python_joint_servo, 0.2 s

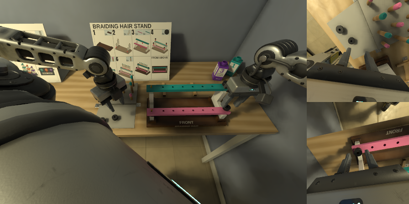R joints 86 14 -93 75 -93 85 -159, 499 -34 123, 0 0 -100, -64 77 0, 42. L joints 53 99 -76 141 75 -72 132, 236 339 96, 0 0 -100, 100 -7 0, 42. Torso joints 465. Base. Head 37 53. Camera 99 45 490, 49 37 -79, 60 -80 0
right.servo_j([1.503, 0.249, -1.628, 1.313, -1.617, 1.479, -2.772])
right.gripper.move(0.042)
left.servo_j([0.924, 1.728, -1.326, 2.470, 1.309, -1.253, 2.297])
left.gripper.move(0.042)
torso.move(0.465)
base.move(0.000, 0.000, 0.000)
head.move(0.645, 0.918)

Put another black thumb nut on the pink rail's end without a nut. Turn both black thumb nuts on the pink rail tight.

right.servo_j([1.503, 0.248, -1.628, 1.312, -1.618, 1.477, -2.769])
left.servo_j([0.832, 1.774, -1.436, 2.459, 1.170, -1.098, 2.316])
